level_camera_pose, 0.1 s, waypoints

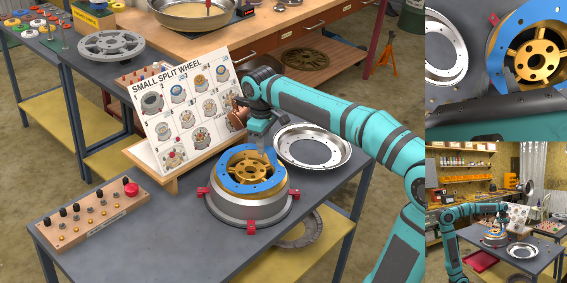R 174 869 1129, 14 99 -1, -53 6 -85, 33. Base. Camera 986, 1 60 80, 100 -2 0
R543717532514599499447506415033 B500500500

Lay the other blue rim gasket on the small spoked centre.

R544720532507600497447501415032
